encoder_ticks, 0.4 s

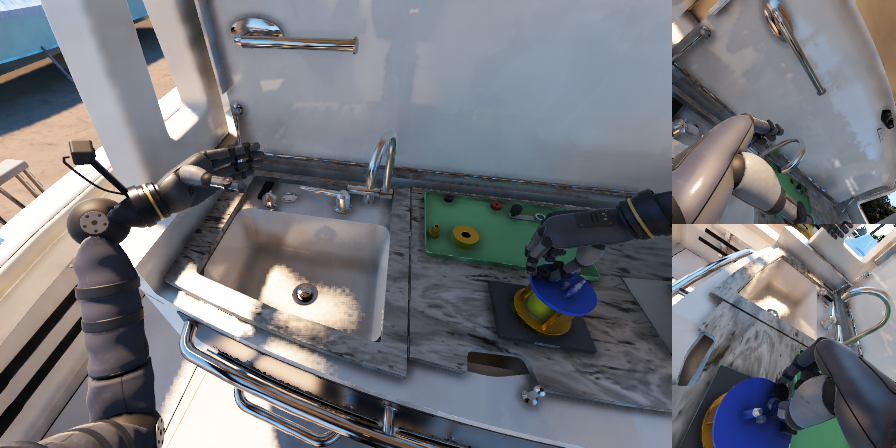R joints 103 74 -108 103 123 -61 -57, 470 -304 119, 0 0 -100, 25 97 0, 8, tips 16 29 125, 16 61 126, 6 43 73, -10 40 65, -21 39 59. L joints 15 14 21 118 80 -70 55, 519 204 256, 14 -99 7, -99 -13 7, 96, tips 15 12 123, 21 -106 124, 4 -106 125, -13 -107 122, -28 -104 102. Torso joints 731. Base. Camera 130 10 543, 69 9 -72, 12 -99 0
3219,2887,816,3216,3447,1358,1395,8,16,29,125,16,61,126,6,43,73,-10,40,65,-21,39,59,2214,2207,2288,3386,2956,1250,2677,96,15,12,123,21,-106,124,4,-106,125,-13,-107,122,-28,-104,102,731,0,0,2048

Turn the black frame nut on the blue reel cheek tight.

3232,2930,807,3284,3343,1440,1604,0,17,46,120,18,47,121,6,44,69,-9,40,61,-20,40,55,2215,2207,2287,3386,2955,1250,2677,96,15,12,123,21,-106,124,4,-106,125,-13,-107,122,-28,-104,102,731,0,0,2048
